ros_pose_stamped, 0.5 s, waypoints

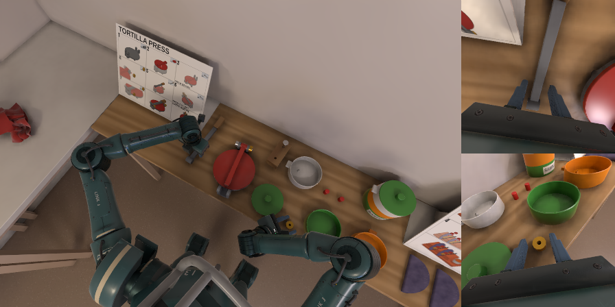R 391 -162 24, 62 -53 -58, -65 -76 1, 44. L 483 283 23, 0 1 -100, -11 -99 -1, 42. Base. Camera 217 4 923, 33 16 -93, 47 -88 2
right_pose: {position: {x: 0.3914, y: -0.1615, z: 0.0239}, orientation: {x: 0.834, y: -0.303, z: 0.430, w: 0.163}}
right_gripper: {position: 0.0443}
left_pose: {position: {x: 0.4826, y: 0.2833, z: 0.0234}, orientation: {x: -0.999, y: 0.053, z: -0.001, w: 0.005}}
left_gripper: {position: 0.0417}
base: {forward: 0.0000, left: 0.0000, turn_left: 0.000}

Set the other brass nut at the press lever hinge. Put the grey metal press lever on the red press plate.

right_pose: {position: {x: 0.3930, y: -0.1630, z: 0.0190}, orientation: {x: 0.836, y: -0.305, z: 0.424, w: 0.167}}
left_pose: {position: {x: 0.4826, y: 0.2832, z: 0.0174}, orientation: {x: -0.999, y: 0.053, z: -0.001, w: 0.005}}
base: {forward: 0.0000, left: 0.0001, turn_left: 0.000}
